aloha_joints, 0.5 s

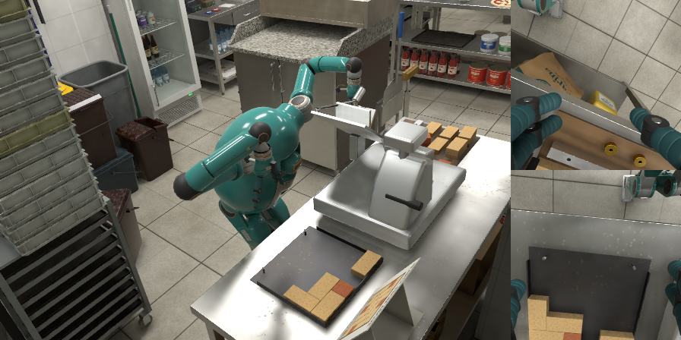R joints 134 118 -66 128 131 -115 -40, 271 -358 262, 0 0 -100, 0 100 0, 126, tips 0 -75 146, 12 74 147, -12 74 147. L joints 119 139 -75 132 -63 102 127, 246 445 175, 0 0 -100, -26 97 0, 63, tips 0 40 145, 12 -39 147, -12 -39 147. Torso joints 403. Base. Camera 1004 -1357 1190, -51 66 -56, 83 55 -12
[2.085, 2.432, -1.305, 2.304, -1.100, 1.779, 2.216, 0.50, 0.000, 0.040, 0.145, 0.012, -0.039, 0.147, -0.012, -0.039, 0.147, 2.338, 2.052, -1.148, 2.235, 2.287, -2.004, -0.701, 1.00, 0.000, -0.075, 0.146, 0.012, 0.074, 0.147, -0.012, 0.074, 0.147, 0.403, 0.000, 0.000, 0.000]

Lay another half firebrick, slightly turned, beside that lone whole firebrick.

[2.085, 2.431, -1.302, 2.307, -1.098, 1.780, 2.221, 0.50, 0.000, 0.040, 0.146, 0.012, -0.040, 0.147, -0.012, -0.040, 0.147, 2.337, 2.056, -1.150, 2.234, 2.285, -2.004, -0.707, 1.00, 0.000, -0.075, 0.146, 0.012, 0.074, 0.147, -0.012, 0.074, 0.147, 0.403, 0.011, 0.027, -0.002]
